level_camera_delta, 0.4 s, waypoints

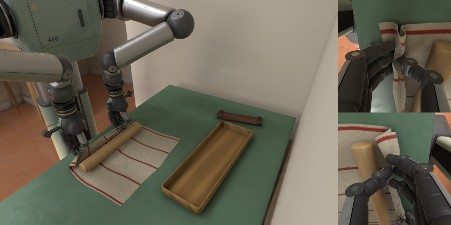R -337 540 612, 1 100 -1, -83 1 56, 0, tips 0 -13 145, 23 -4 145, 0 4 148, -23 -4 145. L -226 583 809, 1 100 0, 83 -1 -55, 2, tips 0 12 145, 23 -9 146, 0 -9 146, -23 -6 147. Camera 601, -1 54 84, 100 3 0

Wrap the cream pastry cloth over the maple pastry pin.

Rt500508496i500500500m500491496r500500500 L500503500500500500498t500499500i500507500m500504500r500505500
